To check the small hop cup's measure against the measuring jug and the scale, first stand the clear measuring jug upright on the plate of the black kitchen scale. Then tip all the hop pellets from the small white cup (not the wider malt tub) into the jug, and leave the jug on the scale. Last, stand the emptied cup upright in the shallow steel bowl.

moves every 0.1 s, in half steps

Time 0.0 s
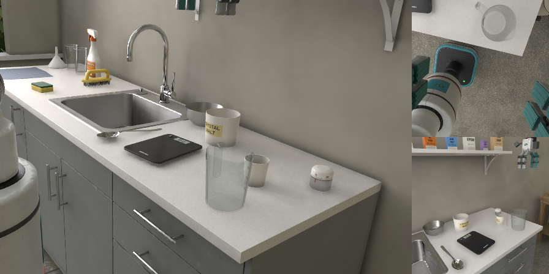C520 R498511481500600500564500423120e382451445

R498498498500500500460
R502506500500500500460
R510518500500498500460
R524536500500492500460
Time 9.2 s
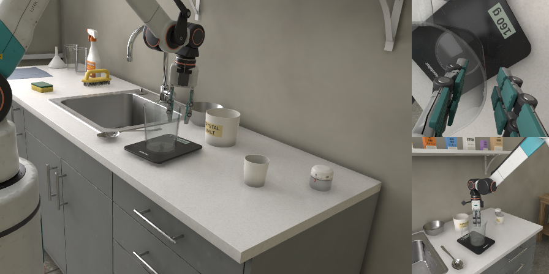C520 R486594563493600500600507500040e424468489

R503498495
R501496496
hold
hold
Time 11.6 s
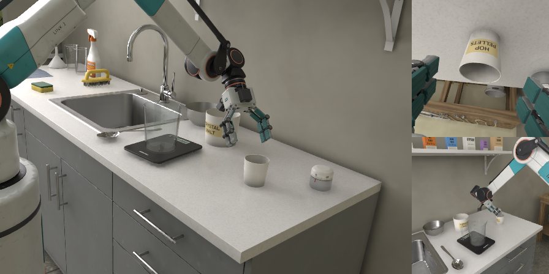C520 R539599527526577442591500541105e446489498

R503510491
hold
hold
R500498498
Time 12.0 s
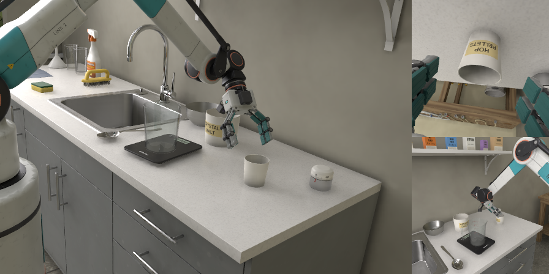C520 R539600527526577442591500541105e447489498

hold
R503504493
R506516485
R510530474498500500500
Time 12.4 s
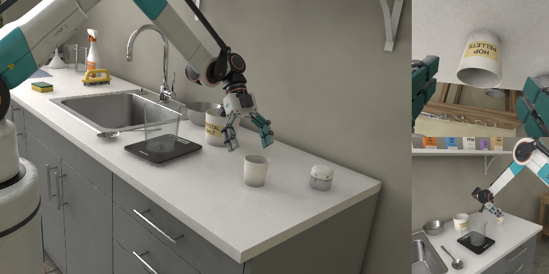C520 R540603525526577441591500541105e448490498

R515542465
R517544465500498498500
R513538470
R508526476
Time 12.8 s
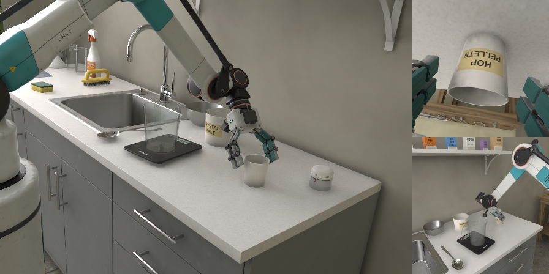C520 R543613518527576441591500542105e452495498

R506516485
R503508491
hold
hold
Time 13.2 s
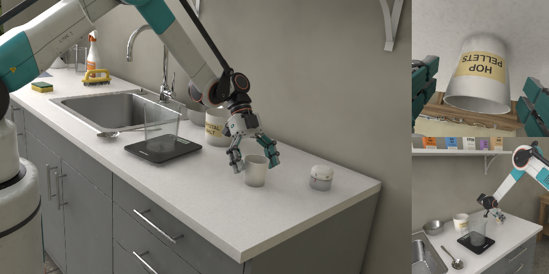C520 R544615516527576441591500542105e454496498

R498496498500500500460
R498498498500500500460
R500498498500500500460
R500498498500500500464
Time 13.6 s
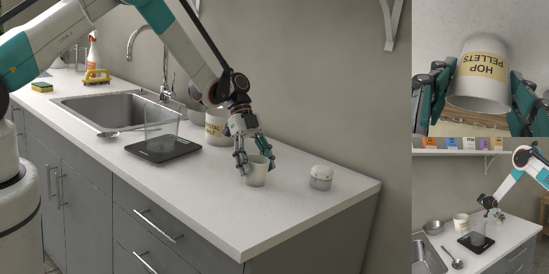C520 R544615516527576441591500542068e454496498

hold
hold
hold
hold
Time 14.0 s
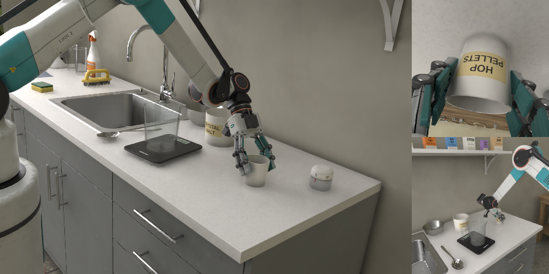C520 R544615516527576441591500542067e454496498

R498486500
R496470501
R487450506
R476434514
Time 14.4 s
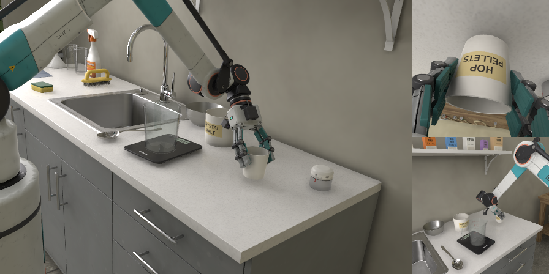C520 R542607518527576441591500542067e451493496

R461422524504498501500
R450418532509498505500
R441420538515496508500
R436428543524494512500
